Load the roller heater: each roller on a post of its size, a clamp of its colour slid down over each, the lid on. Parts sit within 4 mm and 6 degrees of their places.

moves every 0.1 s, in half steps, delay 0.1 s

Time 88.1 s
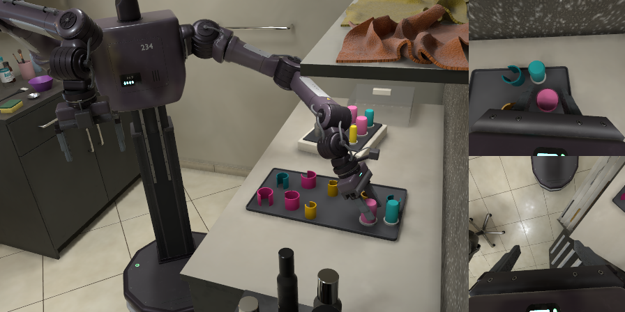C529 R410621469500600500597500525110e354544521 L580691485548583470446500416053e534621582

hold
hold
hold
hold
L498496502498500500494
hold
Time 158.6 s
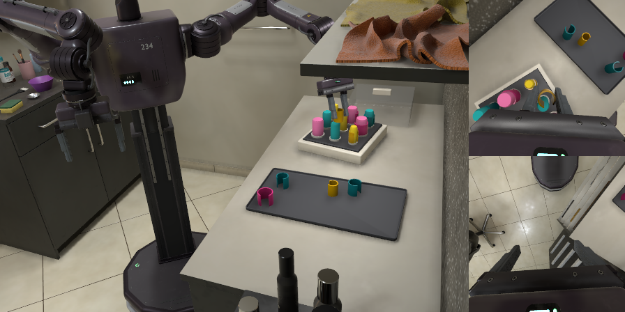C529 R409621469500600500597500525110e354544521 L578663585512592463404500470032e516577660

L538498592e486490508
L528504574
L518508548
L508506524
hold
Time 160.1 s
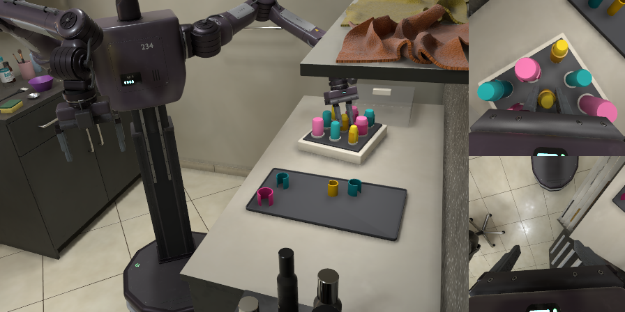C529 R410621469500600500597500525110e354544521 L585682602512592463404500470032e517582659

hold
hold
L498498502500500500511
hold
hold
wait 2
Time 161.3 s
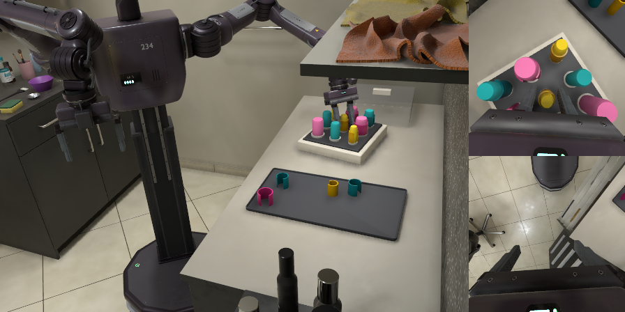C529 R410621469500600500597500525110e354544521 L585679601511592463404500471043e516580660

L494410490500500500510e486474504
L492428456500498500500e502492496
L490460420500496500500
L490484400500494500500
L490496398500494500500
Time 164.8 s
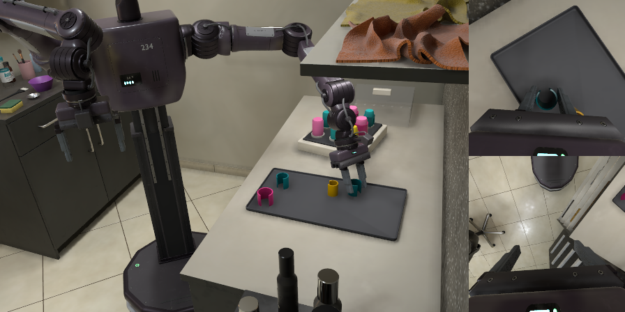C529 R410621469500600500597500525110e354544521 L576695519517592466411500454039e542602609

hold
hold
L498476502
L498450502
L498422502
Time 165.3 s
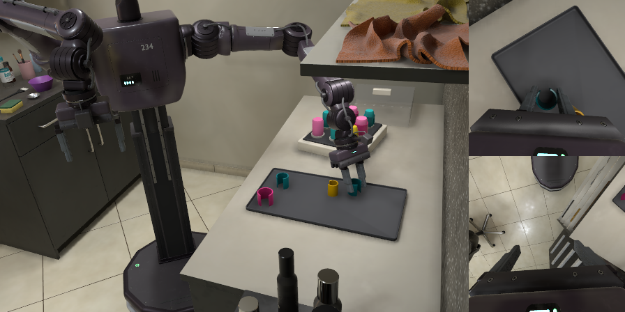C529 R410621469500600500597500525110e354544521 L576692519518592466411501454039e542600610

L498402504
L496396520
L496402540
L498428568
L496456592
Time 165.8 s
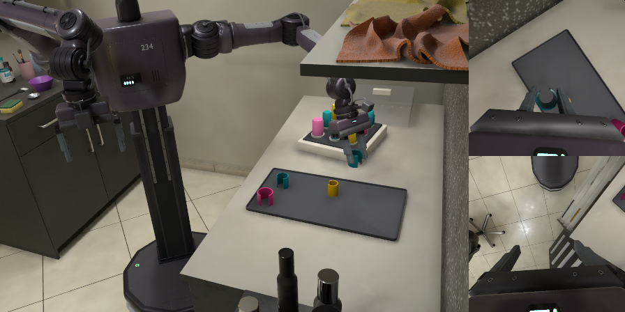C529 R409621469500600500597500525110e354544521 L576666525518592465411501454039e541592622

L496478606e472468586
L496492608
L494498608
L494500608
L496498608e448474570
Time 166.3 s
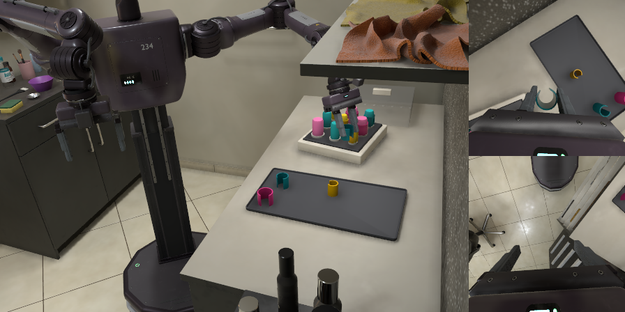C529 R410621469500600500597500525110e354544521 L575663554518592466411501454039e529582646

L496498608e446482564
L496498608
L496500604
L496504580
L498508550500500502500
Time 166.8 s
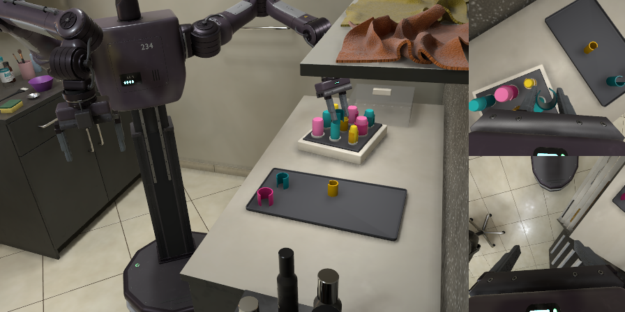C529 R409621469500600500597500525110e354544521 L575663583518592465411500454039e514576661

L498506524
hold
hold
L498498502
L498500502
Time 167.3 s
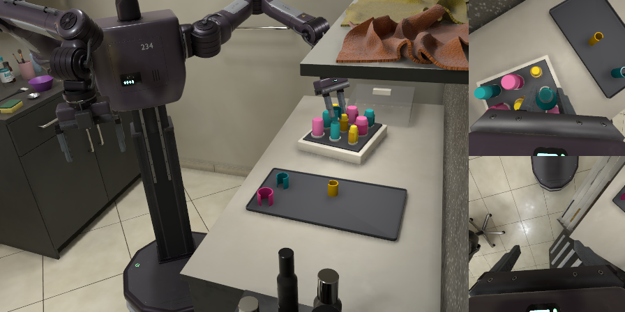C529 R410622469500600500597500525110e354544521 L575664587517592466411500454039e512576662

L498516504
L498534502e510518498
L498550500
L498558500
L498558502
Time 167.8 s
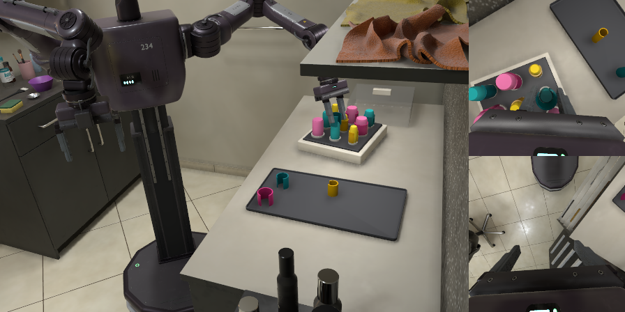C529 R410621469500600500597500525110e354544521 L575673587517592466411500454039e515579661

L498550502
L496530502
L496508502500500498500
hold
hold
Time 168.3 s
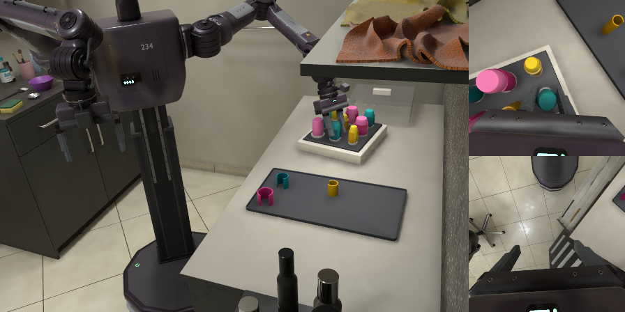C529 R409621469500600500597500525110e354544521 L575682587518592465411500454039e517581659

hold
L498500504500500500512
hold
hold
hold
hold
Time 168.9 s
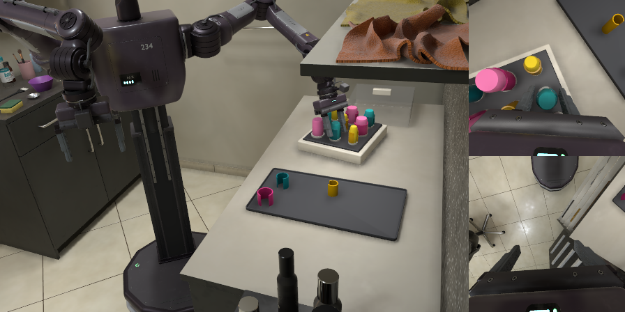C529 R410621469500600500597500525110e354544521 L575683588518592466411500454051e517581659

L498496500
L498490500
L498474500
L496452502e486494512
L496426500
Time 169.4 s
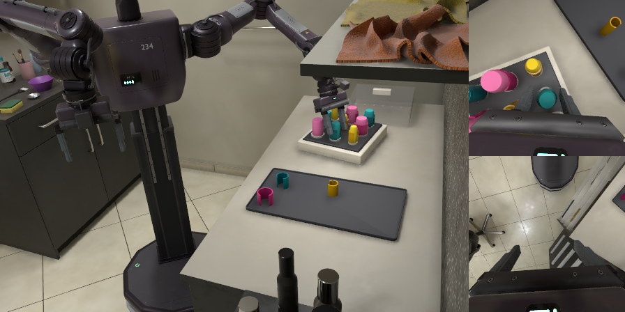C529 R410621469500600500597500525110e354544521 L575677587518592466411500454051e515580661

L494412488498500500494
L488432456498494500500
L484460424498488498500
L480482404498486498500e546520464
L478494398496484498500e552530458
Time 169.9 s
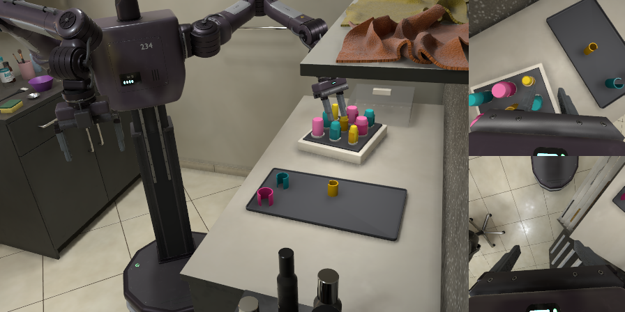C529 R409621469500600500597500525110e354544521 L572662573521591466415500448045e519579658

L478498400496484496500
L476496402496486496500
L476496402496486498500
L476498400496484498500
L478498400496484496500
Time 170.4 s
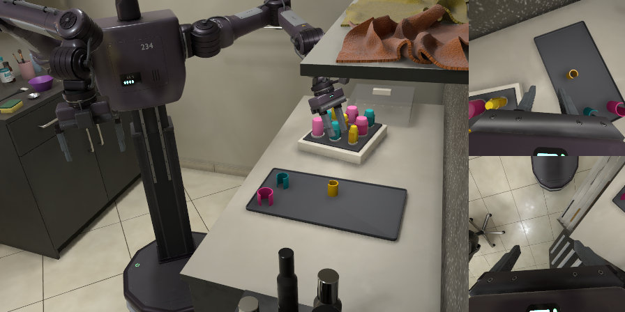C529 R409621469500600500597500525110e354544521 L566662544529590466423500436045e533586640

L478502402496486496500
L478520408496486498500
L482542422496486498500
L486568448
L490580474500498498500
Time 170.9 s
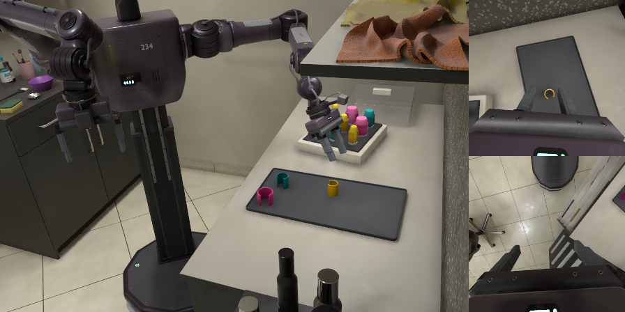C529 R410622468500600500597500525110e354544521 L562672521535588467432500427045e542595617

L496570494
L498548502
L498522504
hold
L498498502
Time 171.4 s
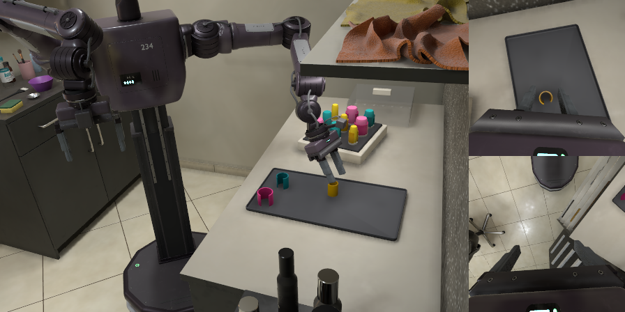C529 R410621469500600500597500525110e354544521 L561684520535588468432500427045e542597614

hold
L498502502
L498520502
L498538502
L498546502
L496542502
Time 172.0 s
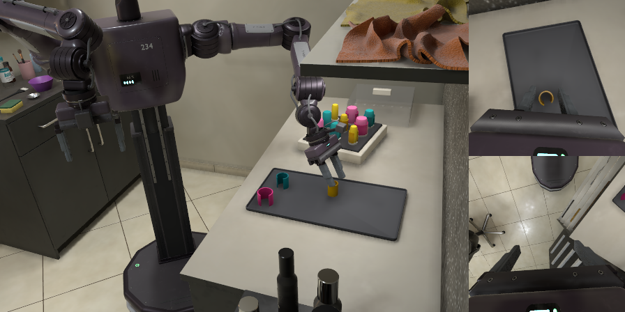C529 R410621469500600500597500525110e354544521 L562690520535588468432500427045e542599612

L496522502
hold
L496498502
L498498502498500500485
hold
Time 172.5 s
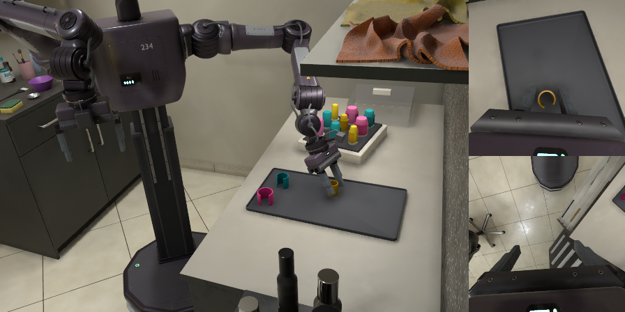C529 R409621469500600500597500525110e354544521 L561695520535588467432500427045e542600611

hold
hold
hold
hold
L498496502500500500497
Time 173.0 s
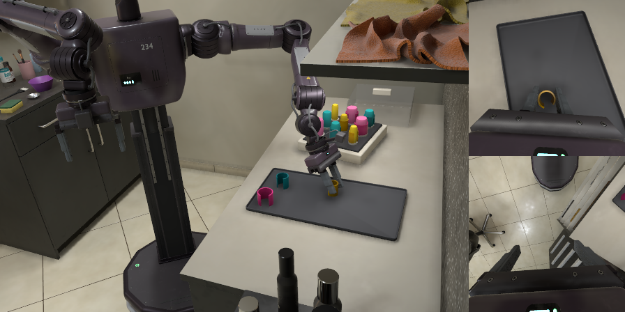C529 R410621469500600500597500525110e354544521 L561695520535588467432500427032e542600611

hold
L498498500500500500497
L498498500500500500497
L496498502500500500497
L496492502
L498472502
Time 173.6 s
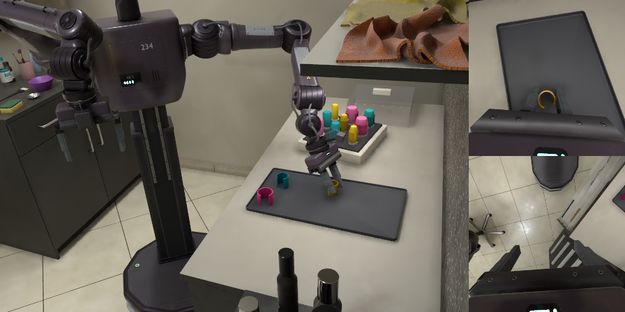C529 R410621469500600500597500525110e354544521 L561694520535588467432500427032e542600611

L498448500
L498420502
L498400506
L504396522
L506408538500502500500
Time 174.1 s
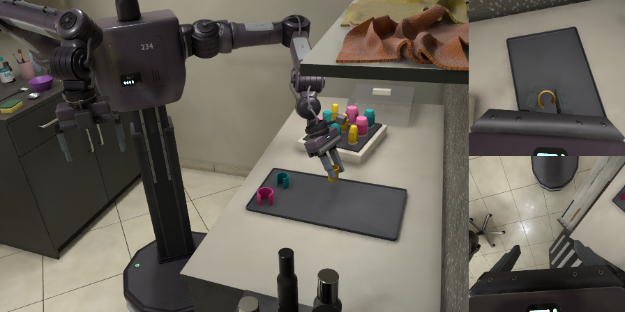C529 R409621469500600500597500525110e354544521 L561675521535588467432499427032e541594618

L508434548500510500500
L510462558502518498500e482478564
L512480574500526500500e470480582
L514490588500532500500e458468590
L516496598500532500500e448466592
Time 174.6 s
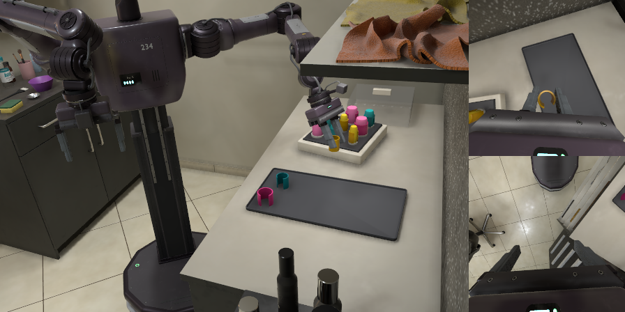C529 R410621469500600500597500525110e354544521 L565662537529588462421500439032e534586639

L516496604500530500500
L516498606500530500500
L518500606500530500500
L518498606500530500500
L518498606500530500500e454480536
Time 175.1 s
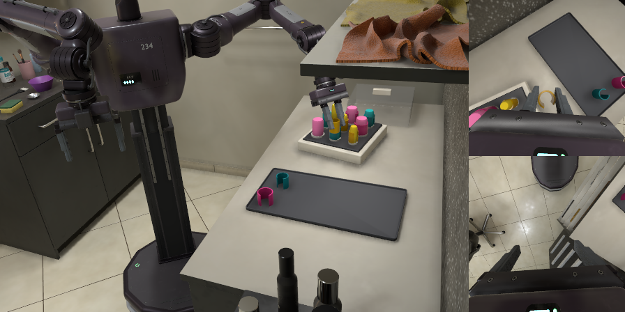C529 R409621469500600500597500525110e354544521 L570662566517588455407500464032e517577658

L518500606500530500500e464480524
L516498606500530500500e472480516
L516498606500532500500
L516500608500532500500
L518500608500530500500
